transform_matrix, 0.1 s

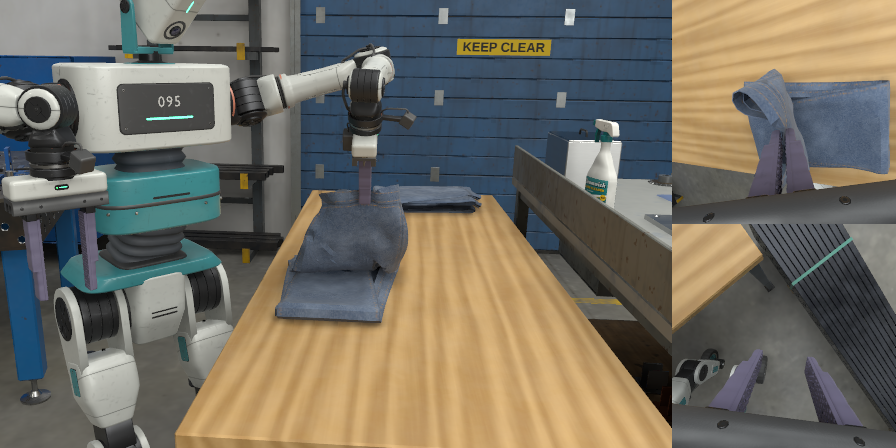R 399 -300 188, 0 0 -100, -1 -100 0, 58. L 360 337 231, -28 29 -92, 64 -65 -40, 6. Base. Camera 1309 -564 517, -73 63 -26, 65 76 1
right matrix: 1.000 -0.005 0.003 0.399 -0.005 -1.000 -0.003 -0.300 0.003 0.003 -1.000 0.188; gripper: 0.058
left matrix: 0.711 0.644 -0.282 0.360 0.703 -0.651 0.287 0.337 0.001 -0.402 -0.915 0.231; gripper: 0.006
base: 0.000 0.000 0.000

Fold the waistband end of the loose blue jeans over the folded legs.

right matrix: 1.000 -0.005 0.003 0.399 -0.005 -1.000 -0.002 -0.300 0.003 0.002 -1.000 0.188
left matrix: 0.711 0.620 -0.332 0.373 0.703 -0.626 0.338 0.325 0.002 -0.473 -0.881 0.217; gripper: 0.004
